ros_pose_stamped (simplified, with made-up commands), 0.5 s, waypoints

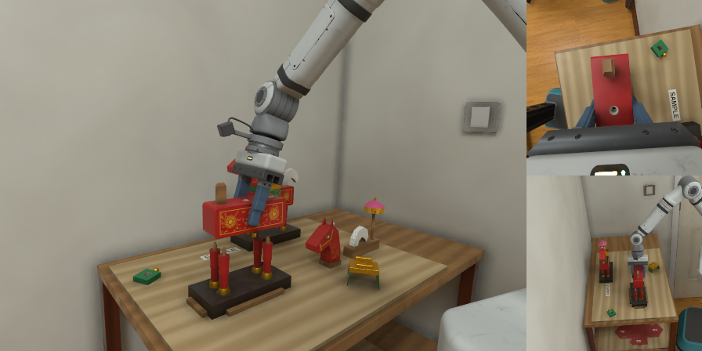R 501 309 993, -7 30 -95, 98 21 -1, 53. Camera -80 515 1177, 91 -38 -17, -38 -92 2
pose: {position: {x: 0.5011, y: 0.3089, z: 0.9927}, orientation: {x: -0.622, y: -0.768, z: -0.094, w: 0.125}}
gripper: {position: 0.0531}

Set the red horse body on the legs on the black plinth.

pose: {position: {x: 0.5064, y: 0.3136, z: 0.9824}, orientation: {x: -0.591, y: -0.791, z: -0.091, w: 0.129}}
gripper: {position: 0.0509}
